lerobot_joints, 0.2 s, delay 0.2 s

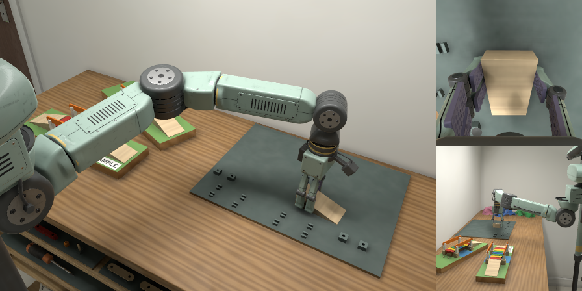R joints 8 101 96 69 78 88 21, 691 -429 31, 0 0 -100, 99 -13 0, 57. Torso joints 618. Base. Camera -32 -551 693, 71 38 -60, 49 -87 2
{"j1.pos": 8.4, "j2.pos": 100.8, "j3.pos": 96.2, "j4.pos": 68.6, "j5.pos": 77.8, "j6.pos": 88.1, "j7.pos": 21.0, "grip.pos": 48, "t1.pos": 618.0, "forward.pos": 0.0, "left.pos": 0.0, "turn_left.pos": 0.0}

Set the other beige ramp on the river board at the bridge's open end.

{"j1.pos": 7.5, "j2.pos": 103.2, "j3.pos": 94.5, "j4.pos": 68.7, "j5.pos": 76.1, "j6.pos": 90.4, "j7.pos": 21.1, "grip.pos": 40, "t1.pos": 618.0, "forward.pos": 0.0, "left.pos": -0.2, "turn_left.pos": 0.0}
